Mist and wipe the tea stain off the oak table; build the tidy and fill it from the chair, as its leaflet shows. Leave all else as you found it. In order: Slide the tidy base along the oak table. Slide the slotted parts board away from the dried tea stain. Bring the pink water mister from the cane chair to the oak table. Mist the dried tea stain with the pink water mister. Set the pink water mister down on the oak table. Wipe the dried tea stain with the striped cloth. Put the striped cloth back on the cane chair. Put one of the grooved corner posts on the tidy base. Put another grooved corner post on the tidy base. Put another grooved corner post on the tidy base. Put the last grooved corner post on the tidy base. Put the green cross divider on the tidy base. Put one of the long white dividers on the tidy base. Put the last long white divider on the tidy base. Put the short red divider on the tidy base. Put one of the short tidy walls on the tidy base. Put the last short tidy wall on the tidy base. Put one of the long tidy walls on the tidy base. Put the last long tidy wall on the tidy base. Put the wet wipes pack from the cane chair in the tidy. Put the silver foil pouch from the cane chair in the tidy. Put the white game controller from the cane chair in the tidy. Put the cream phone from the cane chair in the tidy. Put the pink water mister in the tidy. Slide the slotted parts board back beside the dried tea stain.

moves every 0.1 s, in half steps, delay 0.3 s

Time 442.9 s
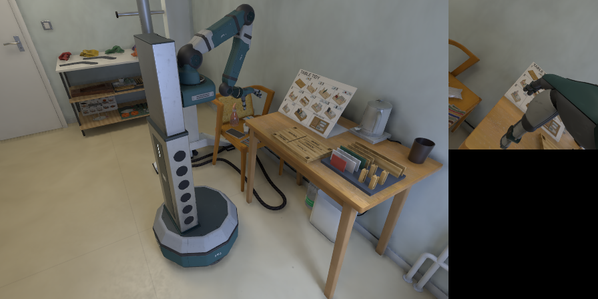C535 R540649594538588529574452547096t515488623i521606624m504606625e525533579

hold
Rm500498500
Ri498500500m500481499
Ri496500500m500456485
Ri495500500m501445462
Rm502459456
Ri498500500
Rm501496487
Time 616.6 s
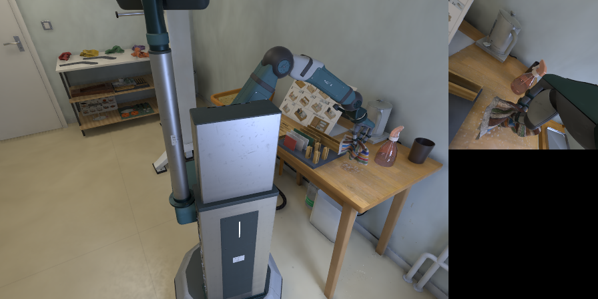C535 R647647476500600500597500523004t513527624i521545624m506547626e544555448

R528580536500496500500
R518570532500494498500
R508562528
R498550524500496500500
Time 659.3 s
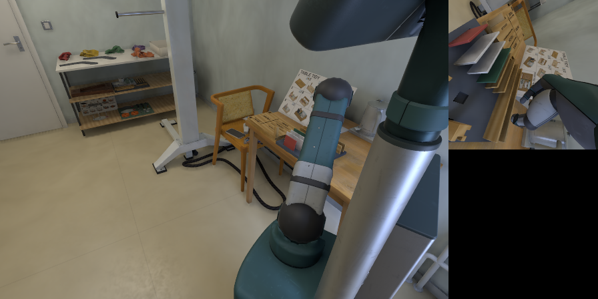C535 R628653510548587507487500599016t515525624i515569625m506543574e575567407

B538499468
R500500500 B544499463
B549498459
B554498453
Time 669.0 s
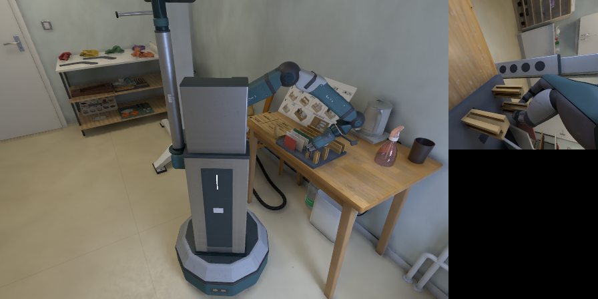C535 R601668491470581550414500449005t515532624i516560625m506543572e564578491

Ri501490497m500500497
hold
R500498500m500500497
R500488500
R500472500m500500497
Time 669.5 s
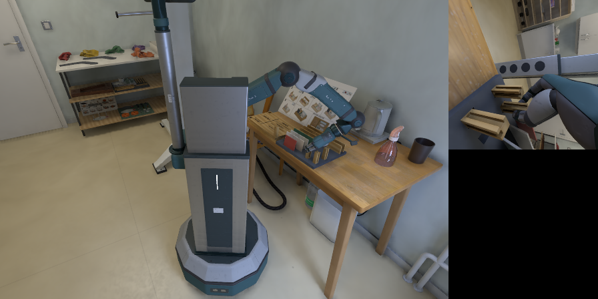C535 R601668491470581550414500449005t515532624i516560626m506544568e564578491

R500442500
R500418500m500501498
R500404500
R500406500
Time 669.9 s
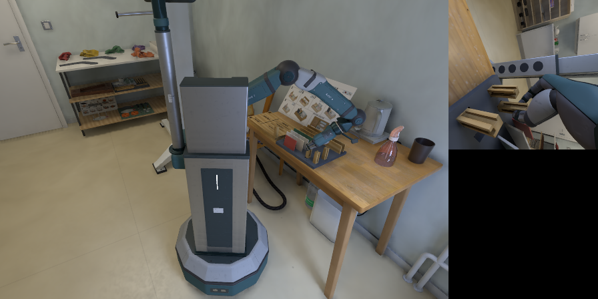C535 R601662491470581550414500449005t515532624i516560626m506544565e562575492

R500440500
R500478498
hold
hold
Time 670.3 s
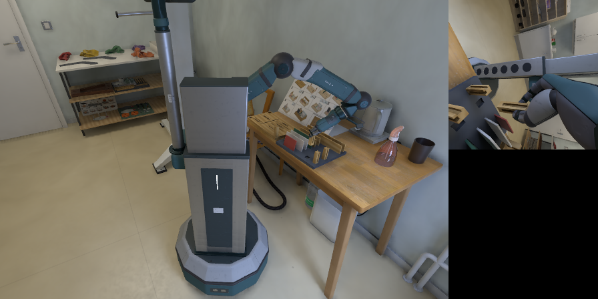C535 R601644491471582550414500449005t515532624i516560626m506545564e557568492

hold
hold
B498500499
B492500496
B483500491
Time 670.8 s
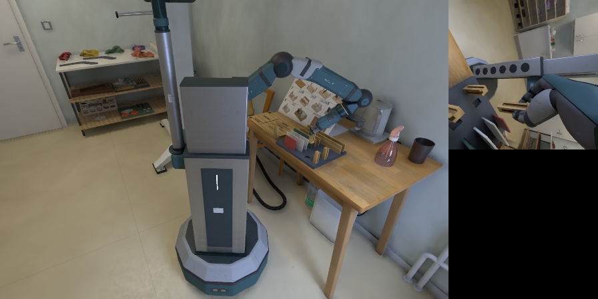C535 R601644491470581550414500449005t515532624i516560626m506545564e557568492

B473500486
B464501481
B456501477
B449501474
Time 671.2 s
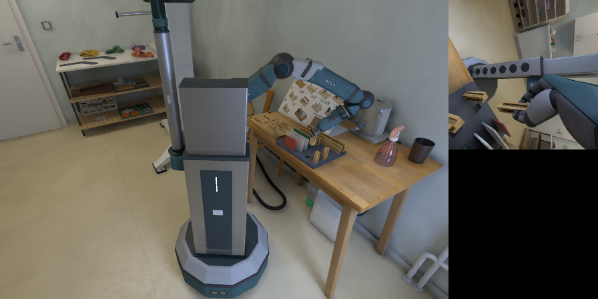C535 R601644485471581550413500450005t515532624i516560626m506545564e557569488

B443502472
B437502468
B433502468
B429502467
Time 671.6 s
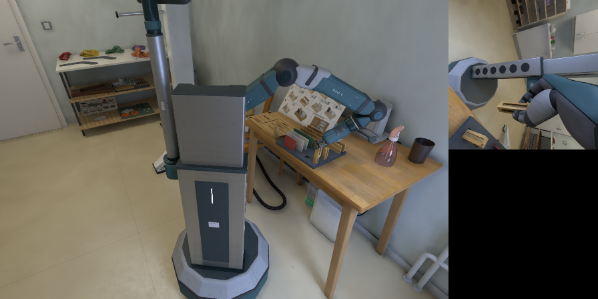C535 R600644459474581552410500456005t515532624i516560626m506545564e556569467

B428503465
B427503465
B428502466
B430502468
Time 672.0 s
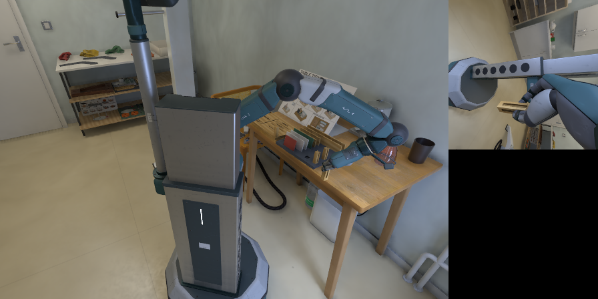C535 R593644415480581555406500466005t515532624i516560626m506545564e549569425

B433502468
B437502469
B443502473
B450502476
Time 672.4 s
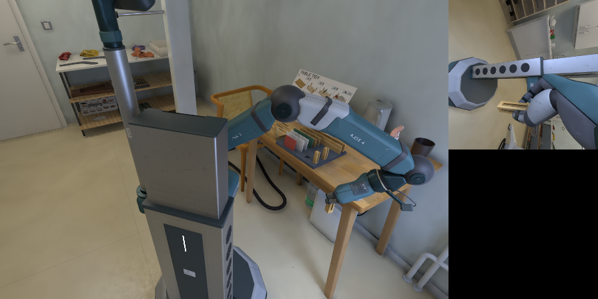C535 R582644376486581556403500476005t515532624i516560626m506545564e540569390

B457501480
B465501485
B474501488
B483501492
